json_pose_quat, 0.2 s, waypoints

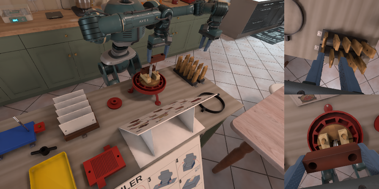R 397 -61 286, 0 0 -100, -17 -99 0, 93. L 475 254 284, -2 -1 -100, -99 13 2, 27. Base. Camera 842 -563 677, -51 48 -71, 64 77 6
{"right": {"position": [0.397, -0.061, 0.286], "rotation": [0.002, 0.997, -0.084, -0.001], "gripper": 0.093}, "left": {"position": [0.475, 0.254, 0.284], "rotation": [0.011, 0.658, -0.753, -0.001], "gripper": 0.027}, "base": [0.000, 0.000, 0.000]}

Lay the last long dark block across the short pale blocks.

{"right": {"rotation": [0.002, 0.997, -0.079, -0.001], "gripper": 0.083}, "left": {"position": [0.475, 0.253, 0.285]}, "base": [0.006, 0.012, -0.015]}
